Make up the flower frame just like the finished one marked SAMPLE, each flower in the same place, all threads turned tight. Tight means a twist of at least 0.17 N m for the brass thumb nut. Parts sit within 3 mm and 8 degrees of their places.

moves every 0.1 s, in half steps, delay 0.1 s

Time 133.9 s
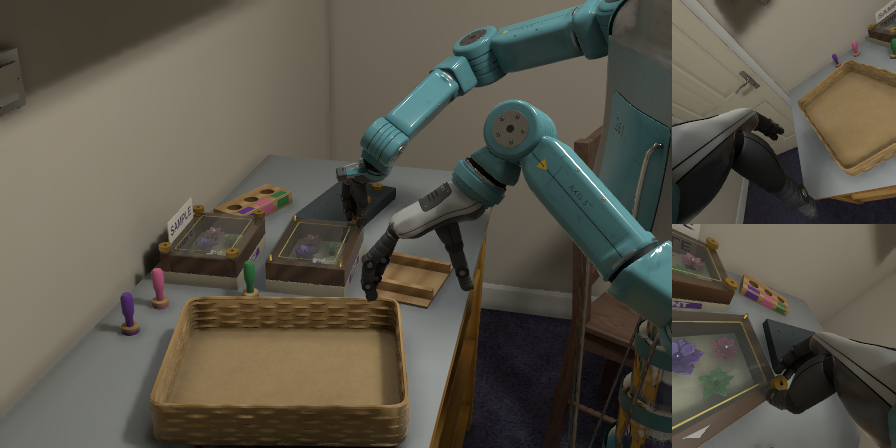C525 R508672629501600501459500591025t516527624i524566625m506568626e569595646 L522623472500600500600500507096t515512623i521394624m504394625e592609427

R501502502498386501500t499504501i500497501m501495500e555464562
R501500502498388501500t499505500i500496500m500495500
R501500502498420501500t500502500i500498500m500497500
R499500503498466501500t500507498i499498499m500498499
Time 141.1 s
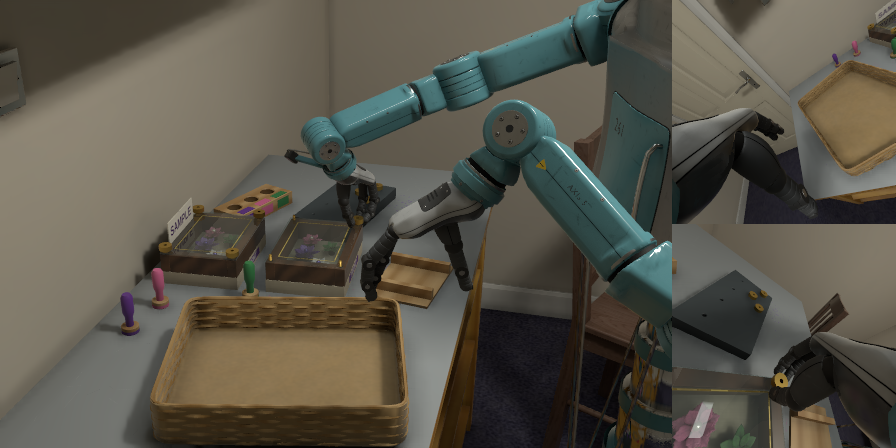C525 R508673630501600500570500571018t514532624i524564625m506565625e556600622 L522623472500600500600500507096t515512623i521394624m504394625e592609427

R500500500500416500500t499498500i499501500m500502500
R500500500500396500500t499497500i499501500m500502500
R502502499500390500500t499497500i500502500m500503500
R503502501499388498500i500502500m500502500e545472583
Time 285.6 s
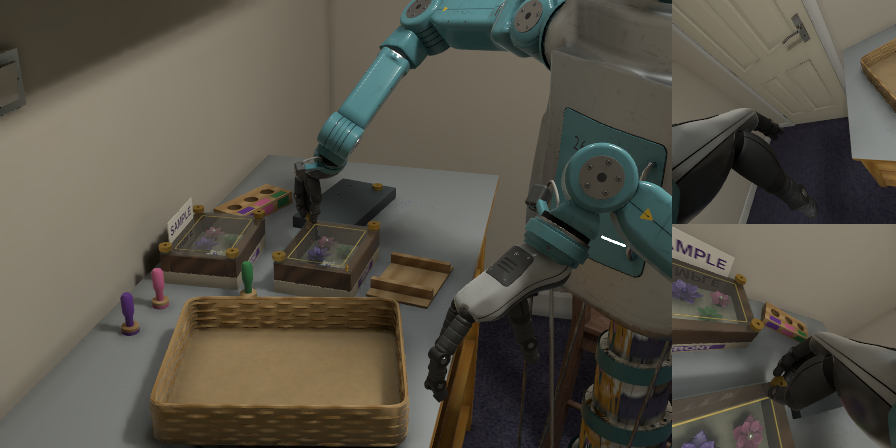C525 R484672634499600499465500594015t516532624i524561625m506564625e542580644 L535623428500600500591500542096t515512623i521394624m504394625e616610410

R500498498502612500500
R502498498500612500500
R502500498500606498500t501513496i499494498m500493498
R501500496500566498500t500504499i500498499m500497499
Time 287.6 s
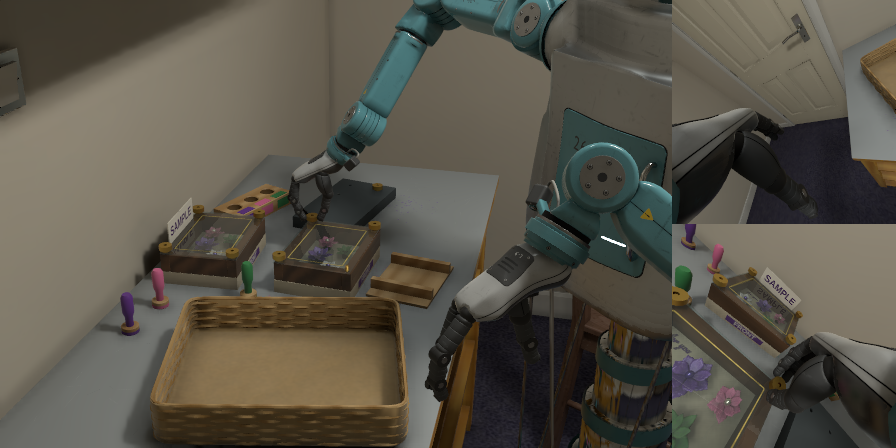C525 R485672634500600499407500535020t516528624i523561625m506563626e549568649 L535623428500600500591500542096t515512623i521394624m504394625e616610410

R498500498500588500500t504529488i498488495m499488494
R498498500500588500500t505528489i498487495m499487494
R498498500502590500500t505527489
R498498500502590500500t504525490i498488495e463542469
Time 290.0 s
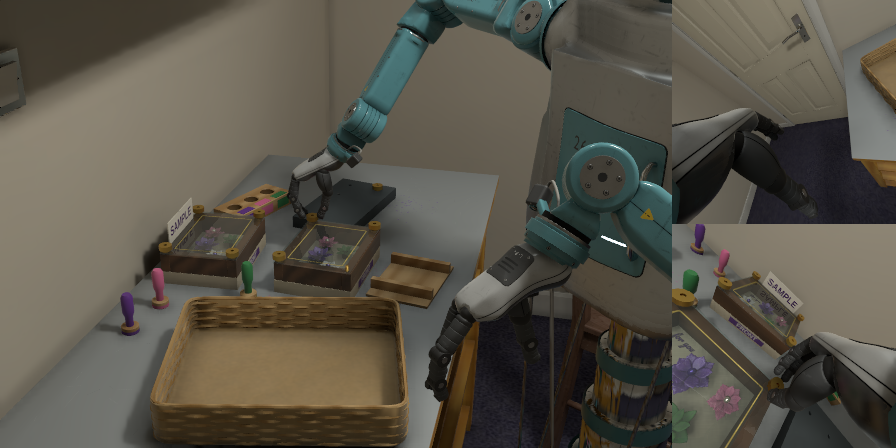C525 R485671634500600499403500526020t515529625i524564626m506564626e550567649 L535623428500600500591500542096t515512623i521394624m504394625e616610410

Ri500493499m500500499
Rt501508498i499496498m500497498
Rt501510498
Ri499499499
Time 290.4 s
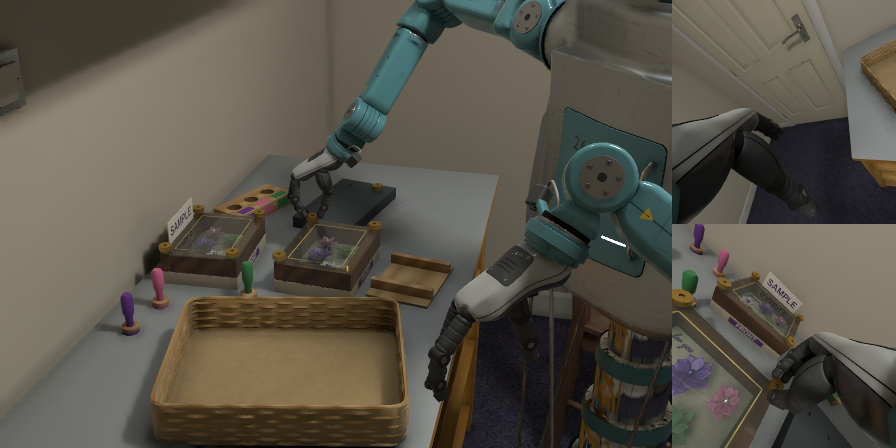C525 R485671634500600499403500526016t515528624i524558626m507562625e550567649 L535623428500600500591500542096t515512623i521394624m504394625e616610410

Rt500506499i500498499m499497499
R500502500
Rt500502500
hold
hold
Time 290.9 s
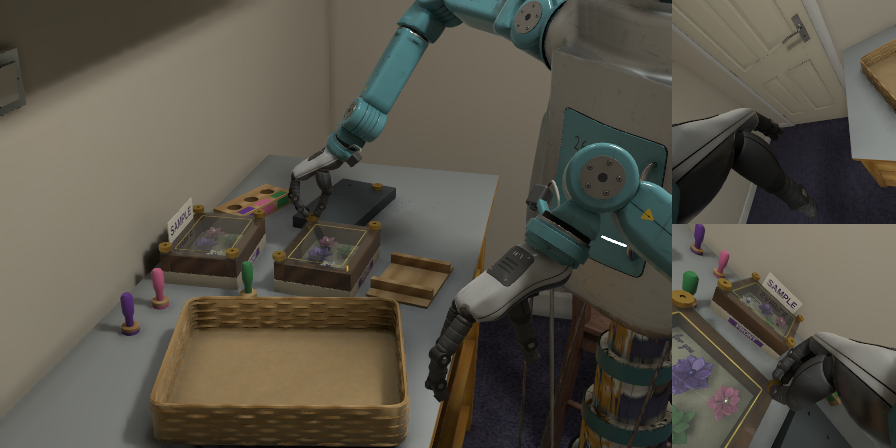C525 R485670634500600499403500526009t515535623i524556624m506561625e550567649 L535623428500600500591500542096t515512623i521394624m504394625e616610410

Rt500501500i500501501m500498500
R502504500502500500500t500497500i500505501m500502500
R504506501t500493501i500510501m501506500
R504508501t500499501i500499500m501500500
R504506501t499500502m500501501
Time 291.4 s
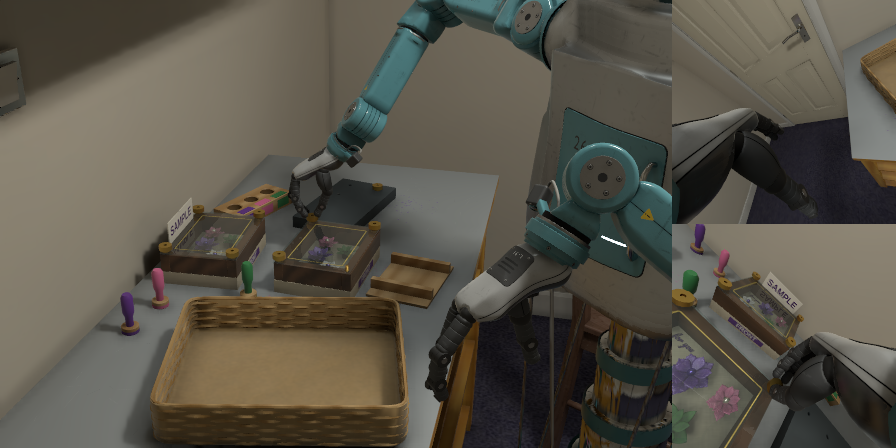C525 R485670634500600500403500526012t516535623i524561625m506562625e550567649 L535623428500600500591500542096t515512623i521394624m504394625e616610410

Ri500496500m500501500
Rt499501501i500496500
Rt499502501i500496500
Rt499503500i500495500
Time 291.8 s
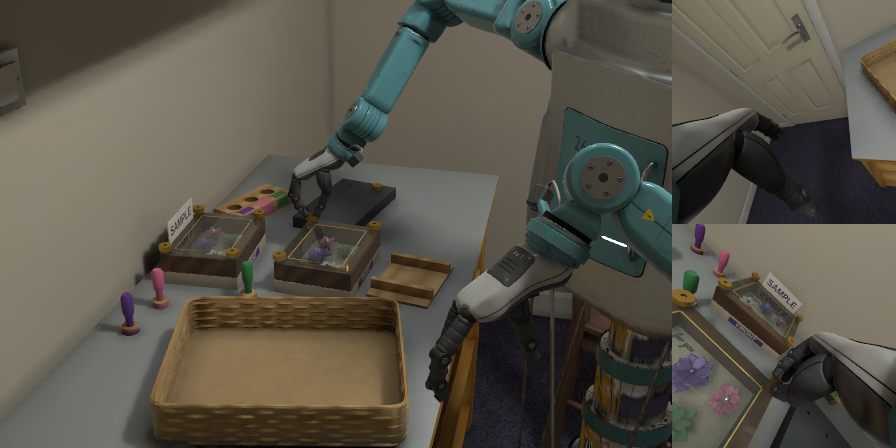C525 R485670634500600500403500526010t516537624i524558625m506564625e550566649 L535623428500600500591500542096t515512623i521394624m504394625e616610410

Rt499504500i500494500
Rt499505500i500494500
hold
Rt500508497i498495498m500497499
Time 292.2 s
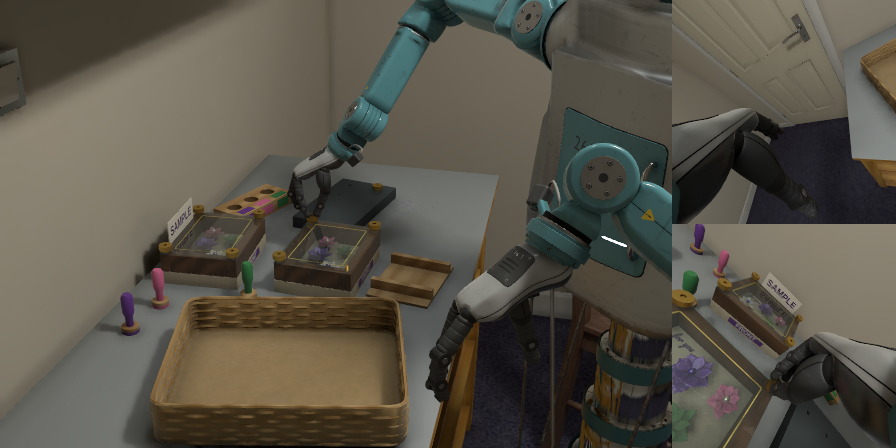C525 R485670634500600500403500526006t516538625i525553627m507565625e551566649 L535623428500600500591500542096t515512623i521394624m504394625e616610410

Rt502519492i497491495m499492497
Rt503529486i495485493m499487495
Rt504531484i495484492m499489495
Rt505530485m500494497
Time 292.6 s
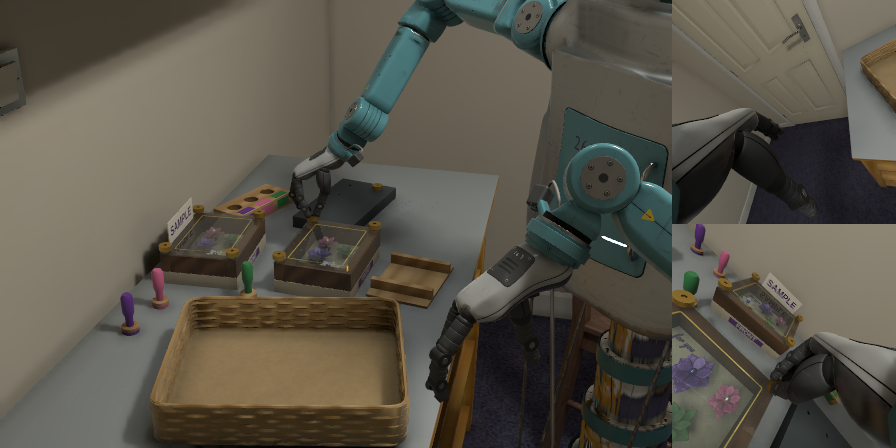C525 R486670634500600500403500526002t514539625i524554626m506557622e551566649 L535623428500600500591500542096t515512623i521394624m504394625e616610410

Ri497482492
hold
hold
R502504512t506526487i501481492m500501501
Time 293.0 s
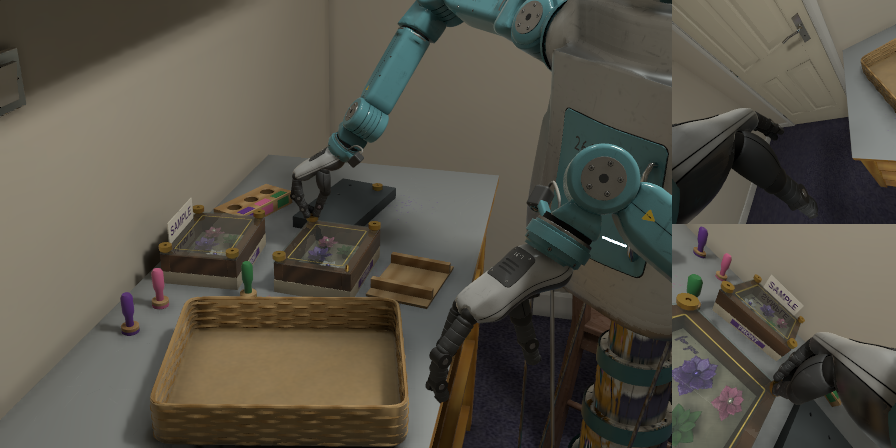C525 R485670633499600499403499525000t512539624i519557627m506552619e550566649 L535624428500600500591500542096t515512623i521394624m504394625e616610410

R502500512t505515494i502488495m500503503
Rt502496499i502504499m501510505
Rt501483501i500514500m501517505
Rt502482501i500516500
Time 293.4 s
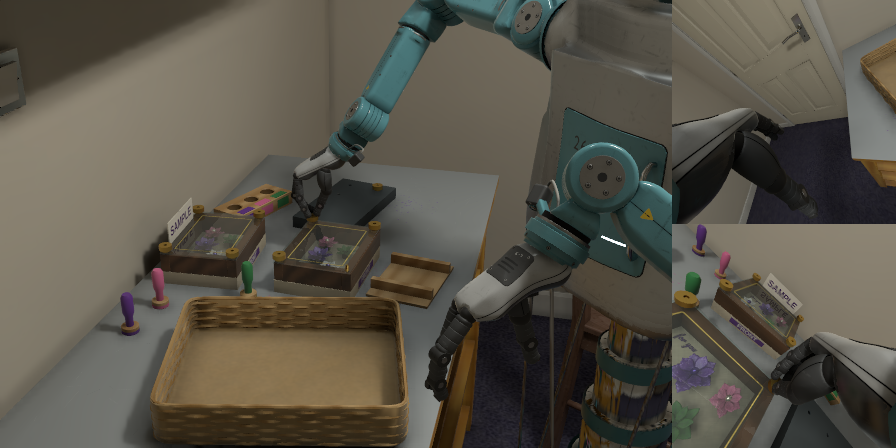C525 R486670634500600499403500525001t514539624i524556626m506555622e551566649 L535623428500600500591500542096t515512623i521394624m504394625e616610410

R500500502t501487501i500514499
Rt500496500i500504499
Ri500499500
hold
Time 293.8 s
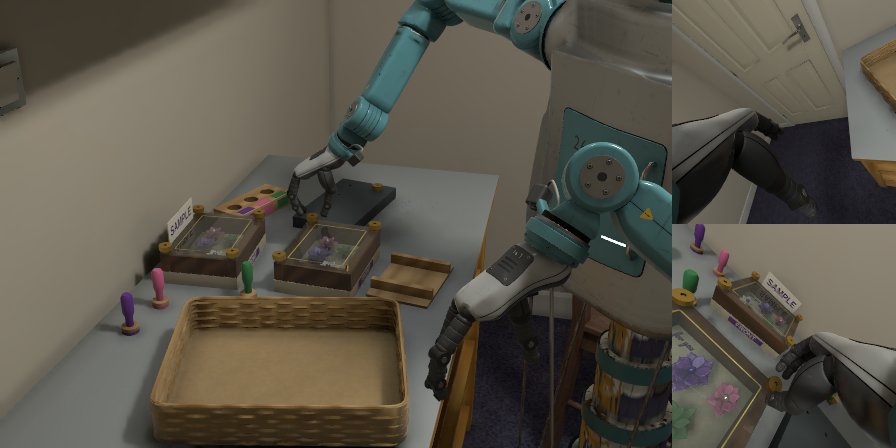C525 R486670634500600500403500526032t515523625i524572625m507569625e551566649 L535623428500600500591500542096t515512623i521394624m504394625e616610410

hold
R500504500
R500508500
R500508500
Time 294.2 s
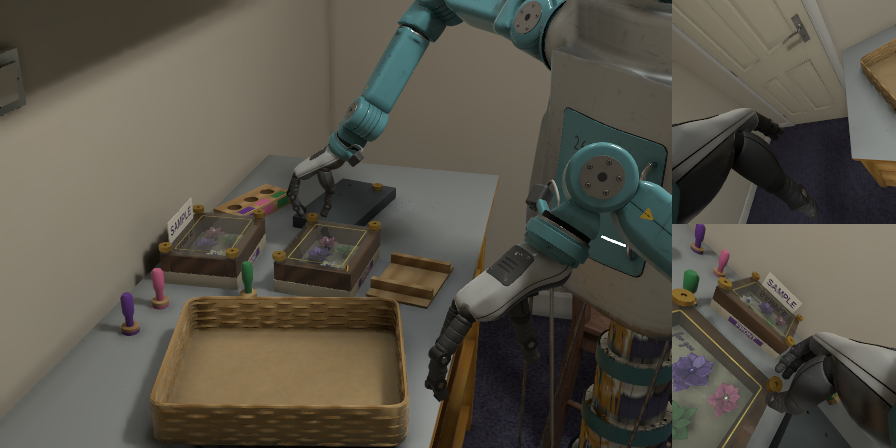C525 R486670634500600500403500526031t515524624i524569626m507569625e551566649 L535623428500600500591500542096t515512623i521394624m504394625e616610410

R500506500
hold
hold
hold
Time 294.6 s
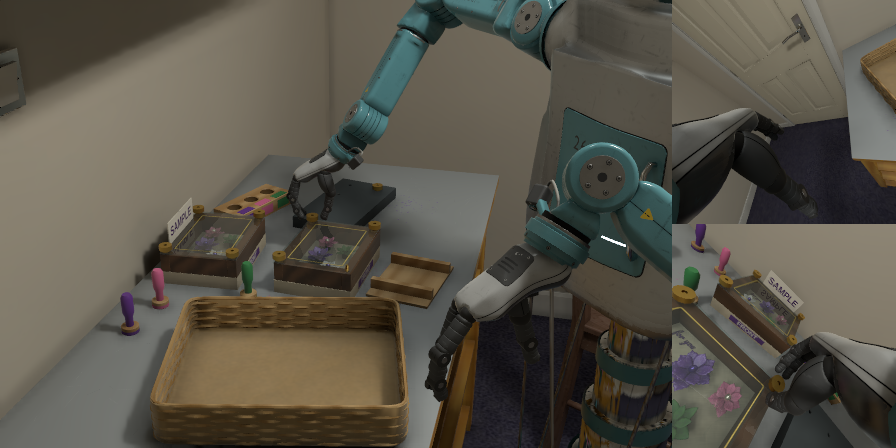C525 R486671634500600500403500526031t515524624i524569626m507569625e550567649 L535623428500600500591500542096t515512623i521394624m504394625e616610410

Rt500501500i500499500m500499500
hold
R502500500t500505500i500494500m500495500
Rt500505500m500495500
Rt500505500i500494500m500494500
R500500500t500505500i500499500m500500499
Rt500504500
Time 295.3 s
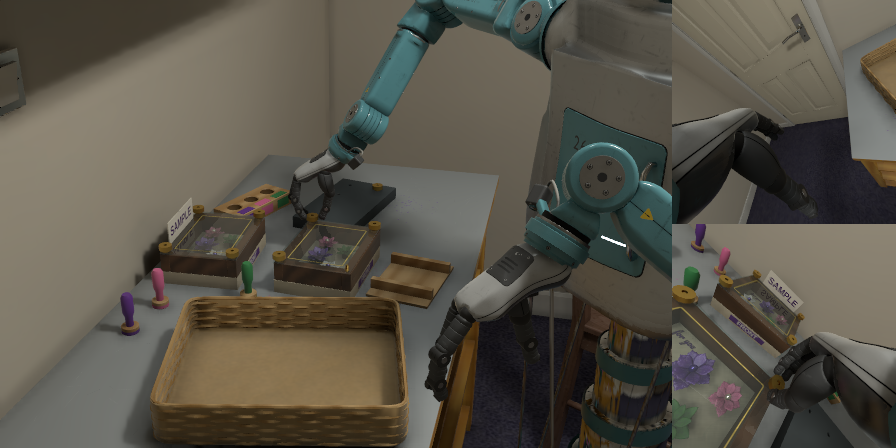C525 R486671634500600500403500526021t515529624i524565626m507566626e550567649 L535623428500600500591500542096t515512623i521394624m504394625e616610410

Rt500504499i499495499m499495499
Rt501515495i498488497m499489497
R500500500t503525490i498483494m499484494
R502500500500516500500t503528488i498483494m499484493
R502502500500542500500t503528488i497484494m499483493
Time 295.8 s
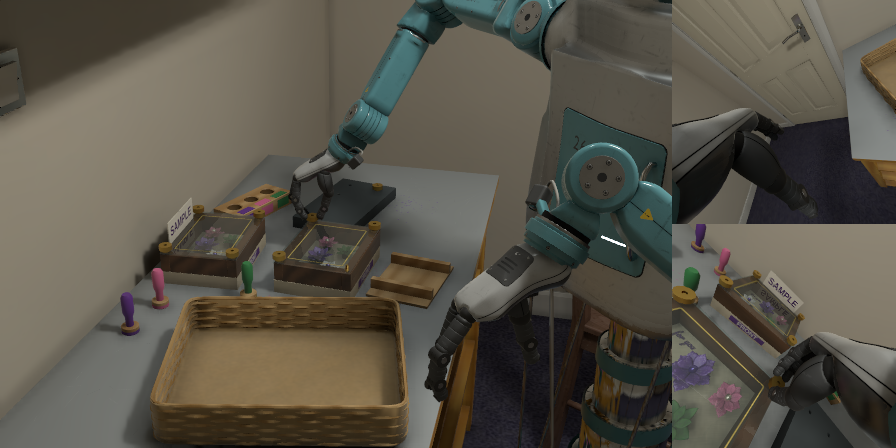C525 R486671634500600500403500525015t516532624i524562626m506564625e550567649 L535623428500600500591500542096t515512623i521394624m504394625e616610410

R502508500500560498500t502522490i497489496m499485494
R502510500500566498500t503523490
R504512501500566498500
R504512501500564498500
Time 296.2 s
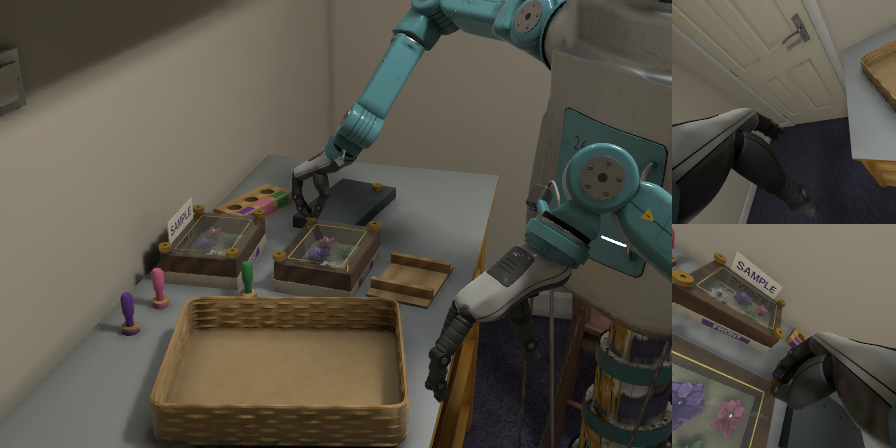C525 R485671634500600500420500559007t515537623i523557624m505562625e548571648 L535624428500600500591500542096t515512623i521394624m504394625e616610410

R506514499500562498500
R506514499500560498500
R506514499500558498500
R506514499500558498500
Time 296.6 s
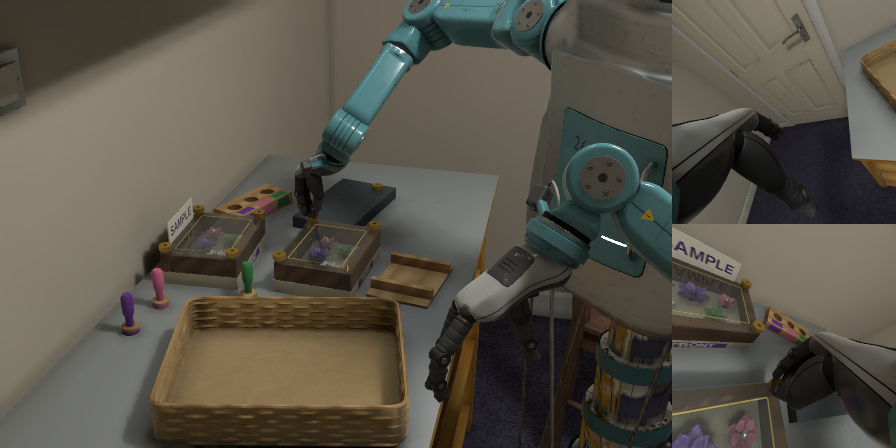C525 R485671634499600500454499589007t515537623i523557624m505562625e544577645 L535624428500600500591500542096t515512623i521394624m504394625e616610410

R508514498500556498500
R508514498499552496500
R507512496499548496500e477522478
R507512496498546498500
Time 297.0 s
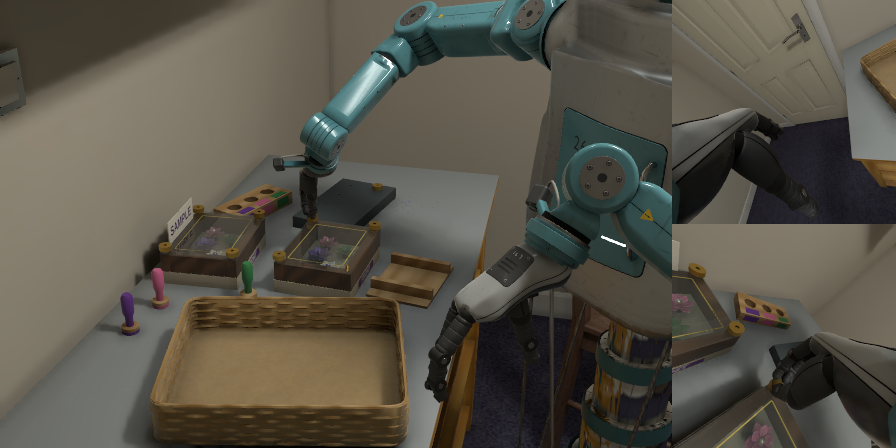C525 R484671634499600501492499600007t513537623i523556624m505562625e539584641 L535624428500600500591500542096t515512623i521394624m504394625e616610410

R509512496498538498500
R509512496500526498500
R511512494499516496500
R509512494497514496500
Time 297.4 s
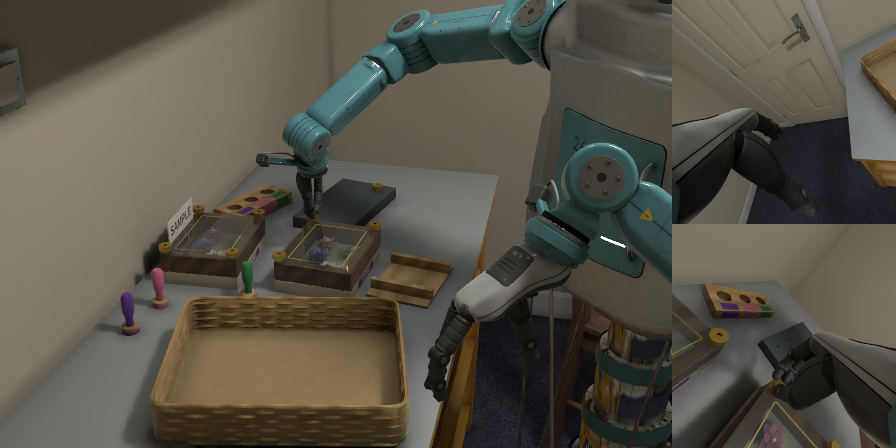C525 R484671635499600501518499598006t510538622i523555624m506563625e536586638 L535623428500600500591500542096t515512623i521394624m504394625e616610410

R509512494498514498500
R509512494498514498500
R509512492498514498500
R509512492498512498500
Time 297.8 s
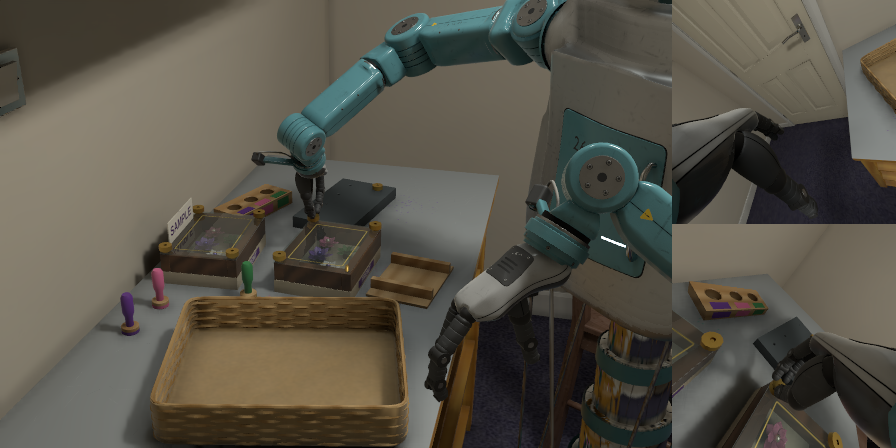C525 R484671635499600501527499596006t509538622i523554624m506563625e535587637 L535623428500600500591500542096t515512623i521394624m504394625e616610410

R509512492498512498500
R509512492497512496500
R509512492497512496500
R507512493498512498500
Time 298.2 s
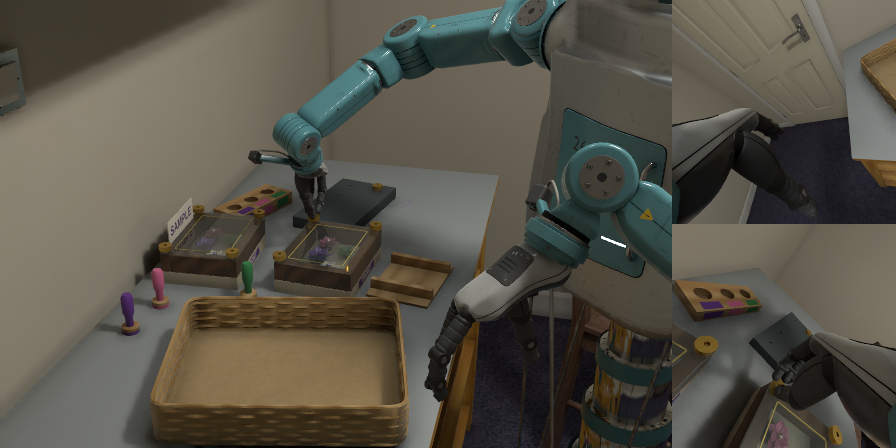C525 R485671635499600501535499594005t508538622i523554623m506563625e534588636 L535623428500600500591500542096t515512623i521394624m504394625e616610410

R507512493498512498500
R507512493498514498500
R506512491498514498500
R500500500500496500500
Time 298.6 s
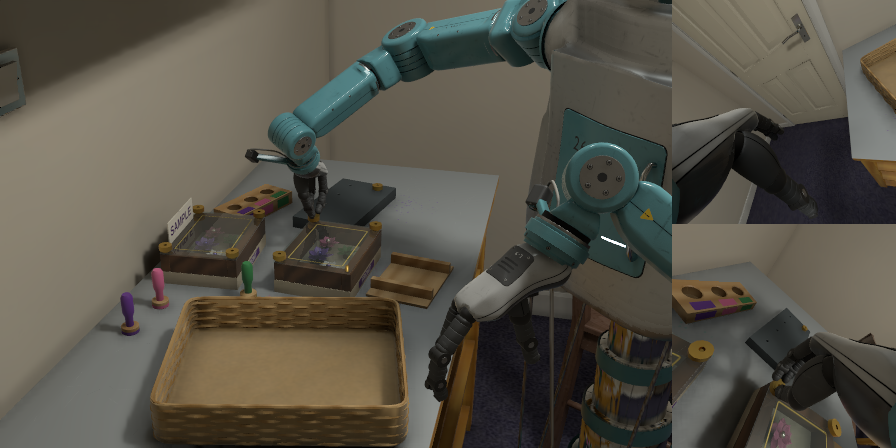C525 R485671635500600501542499591005t508538622i523554623m506563625e533589635 L535623428500600500591500542096t515512623i521394624m504394625e616610410

hold
hold
hold
hold
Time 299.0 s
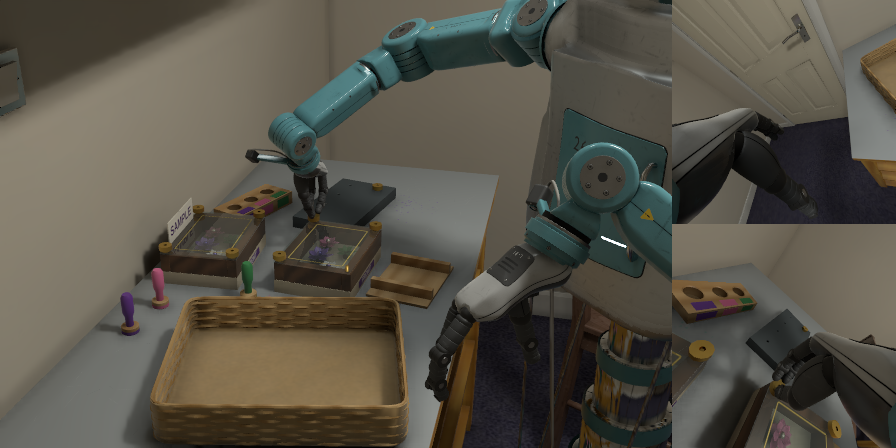C525 R485671635500600501540499592005t508538622i523553623m505562625e534589635 L535623428500600500591500542096t515512623i521394624m504394625e616610410

Rt509521491i499493497m500486494
Rt508511496i500500499m500492496
Rt507496501i501510501m501502499
Rt506487502i501516502m500507500
Rt507484503i502517503m500508501
Rt504484502i500509501m500506501
Rt501494500i500502500
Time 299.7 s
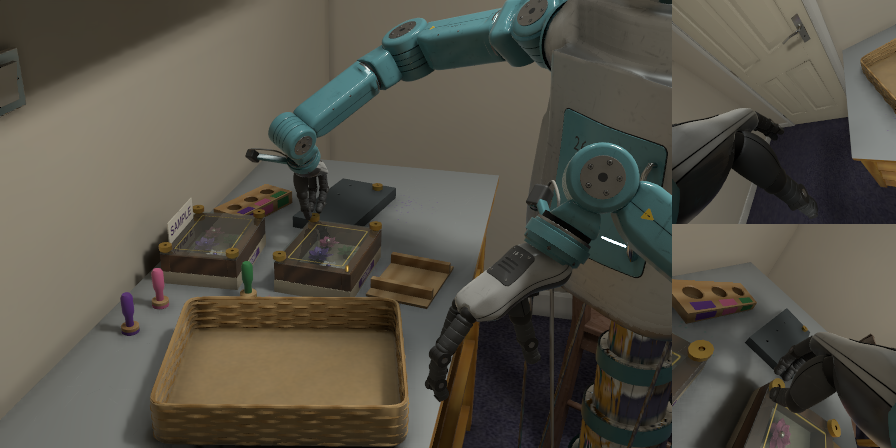C525 R485670635500600501540499591025t515528624i524567625m506568625e534589635 L535623428500600500591500542096t515512623i521394624m504394625e616610410

Rt499500500
R502500500t499502500
R505502497498500500500
R509504494498488498500
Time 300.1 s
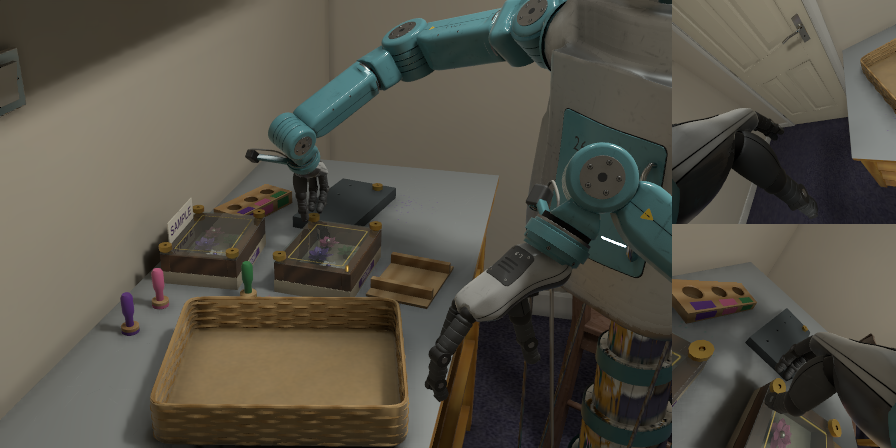C525 R485671635500600501541499591032t515523624i524570625m506570625e534589635 L535623428500600500591500542096t515512623i521394624m504394625e616610410

R505502495498454500500
R502502500500424500500
R502500502500410500500
R502500500500408500500
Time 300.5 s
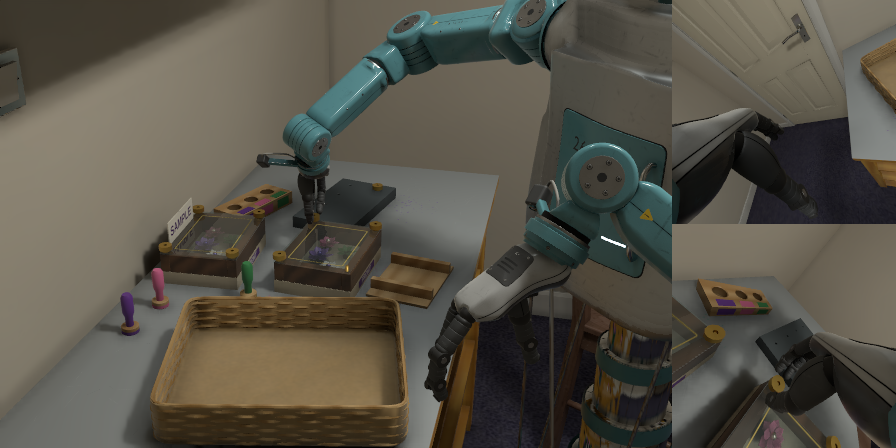C525 R486671634500600500503500600032t515523624i524570625m506570625e539583641 L535623428500600500591500542096t515512623i521394624m504394625e616610410

R502500500500406500500
R502500500500406500500
R502500502498408500500
R500500502498408500500
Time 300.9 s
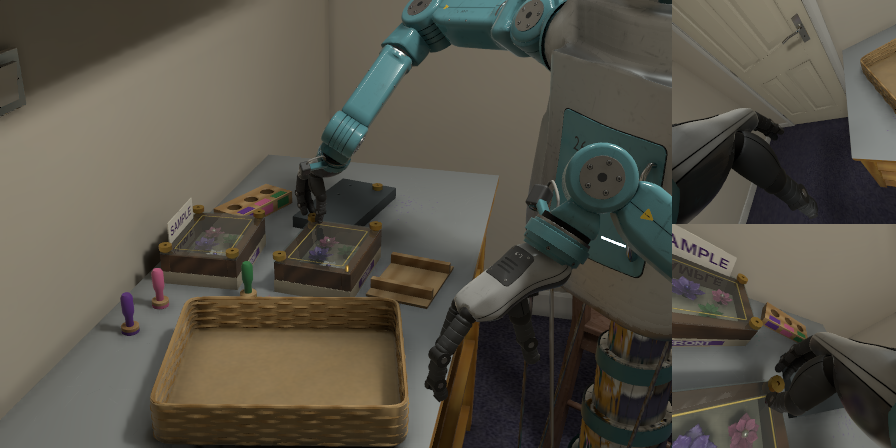C525 R486671634500600501445500584032t515524624i524570625m506570625e545576646 L535623428500600500591500542096t515512623i521394624m504394625e616610410

R500500502498408500500
R500500502500418500500
R500500502500452500500
hold
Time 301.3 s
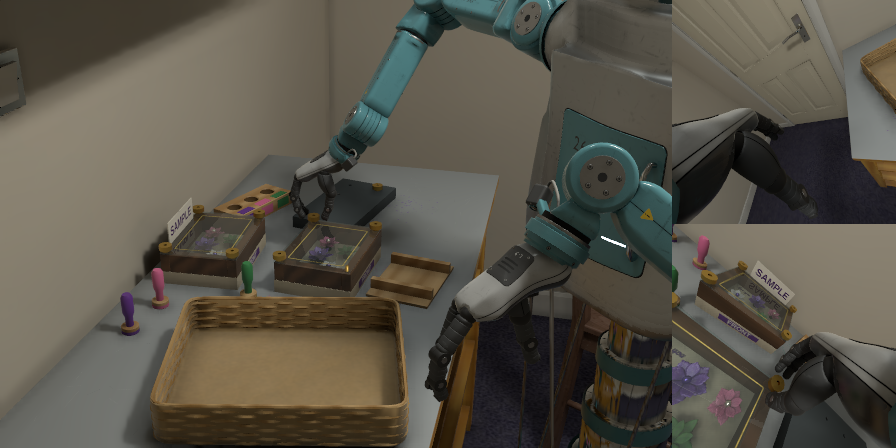C525 R486671634500600500405500533032t515524624i524570625m506570625e550567649 L535623428500600500591500542096t515512623i521394624m504394625e616610410

hold
Rt500501500m500499500
R500500500t500503500i499499500
Rt501511498i499495499m500495499
Rt500504500i500496500m500496500
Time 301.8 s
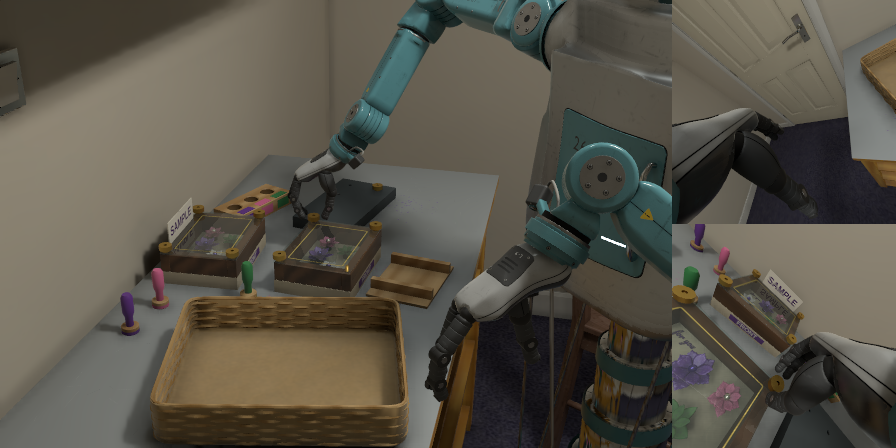C525 R486671634500600500404500526030t515524624i524569625m506570625e550567649 L535623428500600500591500542096t515512623i521394624m504394625e616610410

Rt500503500i500496500m500496500
Rt499496501i500497501m500496501
Ri500496500m500496500
Ri500495500m501500500
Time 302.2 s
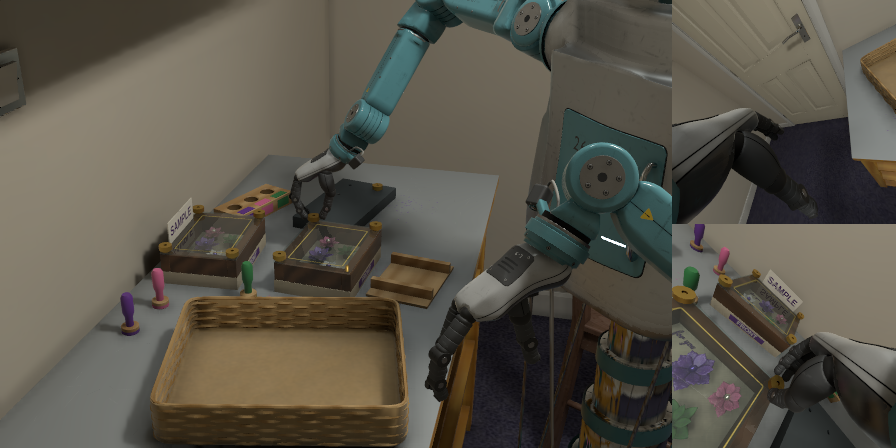C525 R486671634500600500404500526021t515528624i524564626m506564626e550567649 L535623428500600500591500542096t515512623i521394624m504394625e616610410

Rt500503499i500499499m500498499
Rt501515496i499494498m500493497
Rt502526492i498489496m499487495
Rt503529489i498485495m499485494
R502502498500516500500t503524491i498487495m499487494
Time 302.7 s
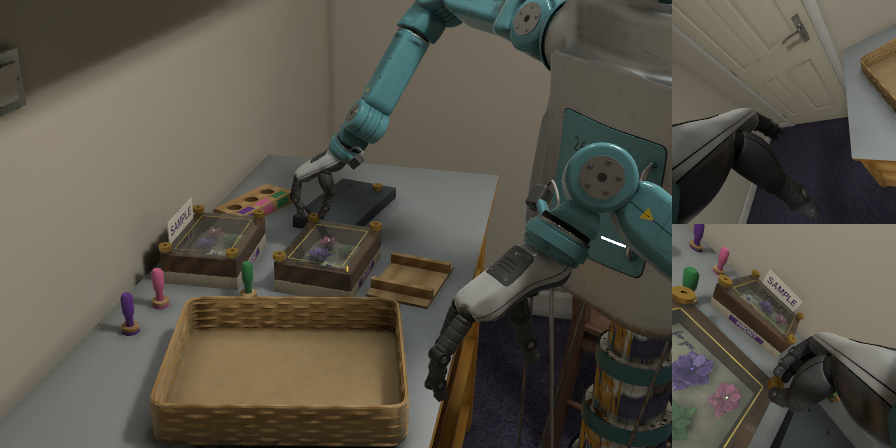C525 R486671634500600500404500526009t515537622i523559624m506562625e550566649 L535623428500600500591500542096t515512623i521394624m504394625e616610410

R502506498500544498500i498491497
R502508498500564498500t503520491m499487494
R502508500500570500500t505521491i498491497
R504510501500568500500
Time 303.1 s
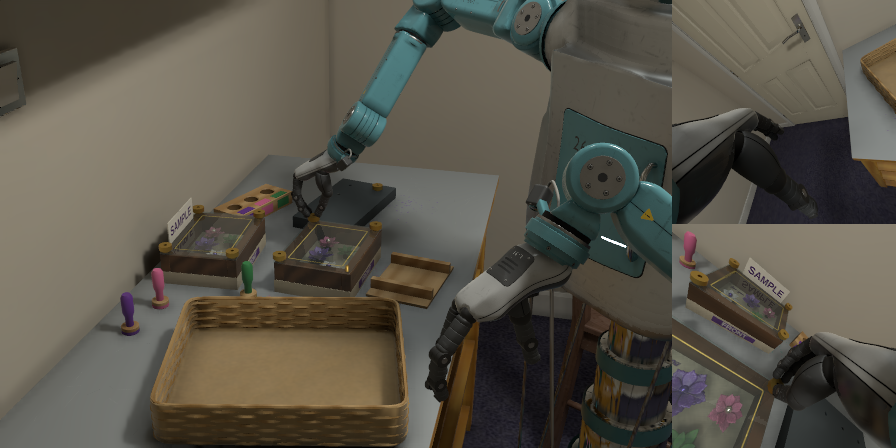C525 R486671634500600500417500556007t509538622i523556624m506562625e548571648 L535624428500600500591500542096t515512623i521394624m504394625e616610410

R505510503500564498500
R507512503500552498500
R509512502500536498500t511519492
R511512502500524498500
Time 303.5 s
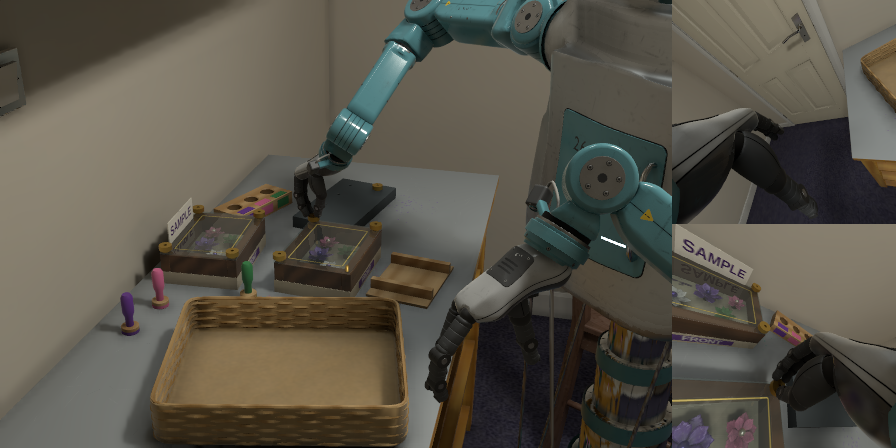C525 R485671634499600500443499582005t506538621i523554623m506563624e545576646 L535624428500600500591500542096t515512623i521394624m504394625e616610410

R511512502499518496500t512520491m499485494
R511512502497518496500
R511512502498520498500
R511512502500516498500
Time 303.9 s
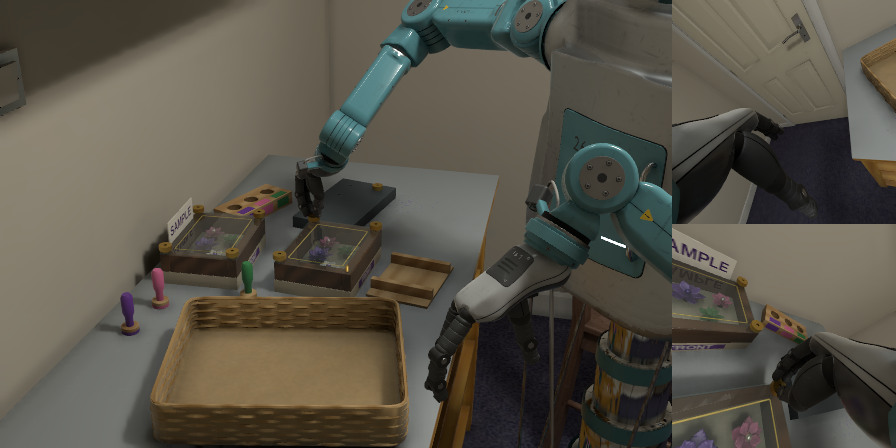C525 R485671634499600500455500589005t505539621i523553623m506563624e543578645 L535624428500600500591500542096t515512623i521394624m504394625e616610410

hold
hold
R500500502500500500500
hold
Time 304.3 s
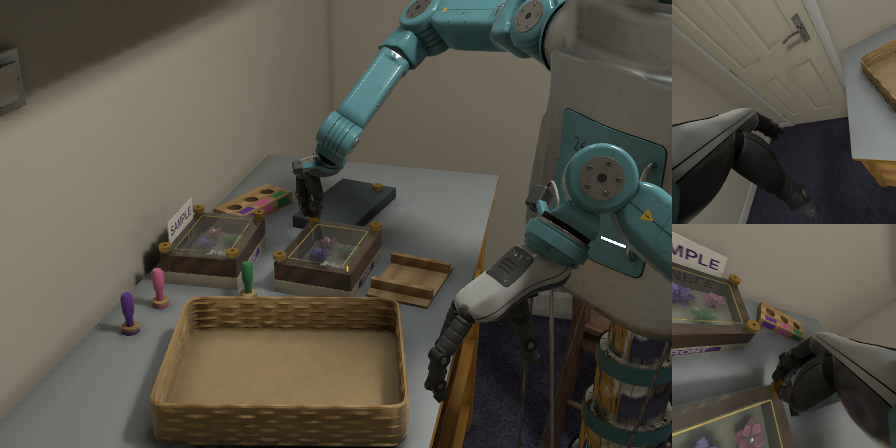C525 R485671634499600501460499592005t505539621i523553623m506563624e543579644 L535624428500600500591500542096t515512623i521394624m504394625e616610410

hold
hold
R500500500500500500500
hold
hold
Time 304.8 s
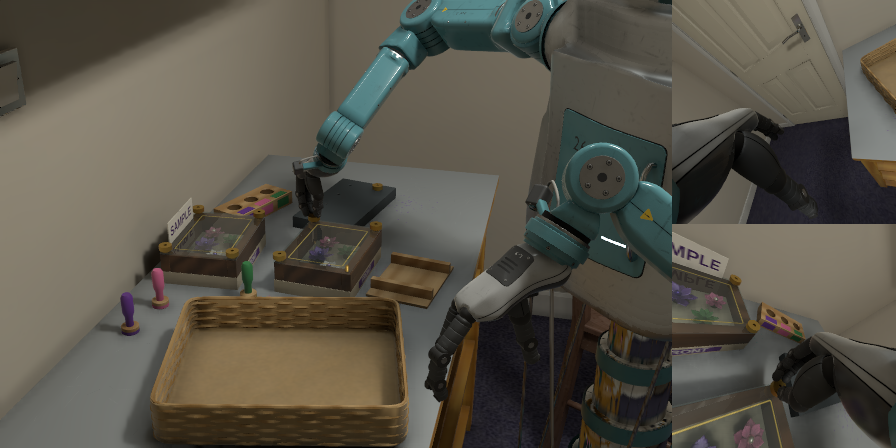C525 R485671634499600501459499591005t505538621i523553623m506563624e543579645 L535623428500600500591500542096t515512623i521394624m504394625e616610410

hold
Rt512520492i499495497
Rt512517494i499497498m500487495
Rt511504500i500505501m500495499
Rt508491503i501513503m500504501
Rt508487503i501515503m500507501
Rt507486503m500508501
